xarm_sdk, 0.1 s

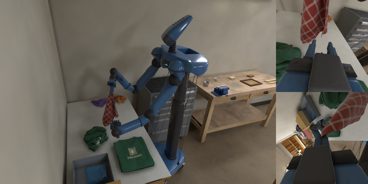R 581 -39 393, 20 69 -69, -29 -63 -72, 6. L 570 110 169, -13 -95 -27, -99 13 0, 40. Base. Camera 733 1431 1206, -24 -85 -48, -97 25 3
right.set_servo_cartesian([581.0, -38.9, 393.3, -134.0, 4.3, -20.6])
right.set_gripper_position(56)
left.set_servo_cartesian([570.5, 110.5, 169.2, -179.8, -74.3, -97.7])
left.set_gripper_position(366)
base.move(0.0, 0.0, 0.0)

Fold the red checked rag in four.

right.set_servo_cartesian([580.8, -39.1, 393.2, -133.9, 4.3, -20.6])
right.set_gripper_position(49)
left.set_servo_cartesian([570.4, 110.5, 169.3, -179.7, -74.2, -97.8])
base.move(-0.1, 0.0, 0.0)
